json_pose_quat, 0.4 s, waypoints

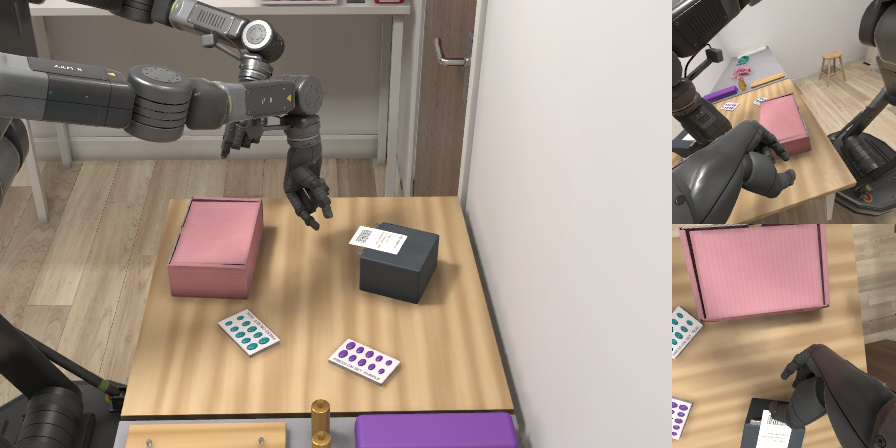R 557 -6 101, 48 -62 -62, -42 47 -78, 22, tips 15 21 124, 15 72 125, 6 44 74, -10 40 67, -22 39 59. L 377 196 131, -36 -7 -93, -8 100 -5, 5, tips 14 -33 124, 16 -62 126, 6 -44 74, -10 -40 66, -21 -39 59. Base. Camera 533 -1338 1000, 3 82 -57, 100 -3 1
{"right": {"position": [0.557, -0.006, 0.101], "rotation": [0.129, -0.310, 0.846, -0.414], "gripper": 0.022, "thumb": [0.015, 0.021, 0.124], "index": [0.015, 0.072, 0.125], "middle": [0.006, 0.044, 0.074], "ring": [-0.010, 0.040, 0.067], "little": [-0.022, 0.039, 0.059]}, "left": {"position": [0.377, 0.196, 0.131], "rotation": [0.183, 0.033, -0.982, 0.030], "gripper": 0.005, "thumb": [0.014, -0.033, 0.124], "index": [0.016, -0.062, 0.126], "middle": [0.006, -0.044, 0.074], "ring": [-0.010, -0.040, 0.066], "little": [-0.021, -0.039, 0.059]}, "base": [0.000, 0.000, 0.000]}

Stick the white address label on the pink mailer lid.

{"right": {"position": [0.593, -0.011, 0.086], "rotation": [0.263, -0.467, 0.733, -0.419], "index": [0.015, 0.072, 0.126], "ring": [-0.011, 0.040, 0.066], "little": [-0.021, 0.039, 0.059]}, "left": {"position": [0.393, 0.222, 0.134], "rotation": [0.174, -0.044, -0.984, -0.016], "thumb": [0.014, -0.032, 0.124]}}
